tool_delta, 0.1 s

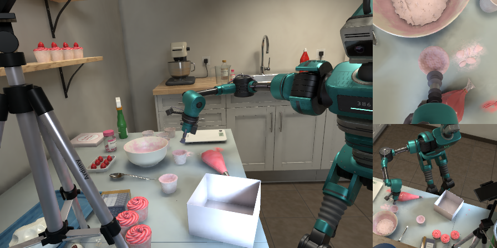R -41 385 985, -33 94 8, 13 -3 99, 40. Camera 477, -2 30 95, 100 7 0

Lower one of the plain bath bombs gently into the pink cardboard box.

R503499516501485500500
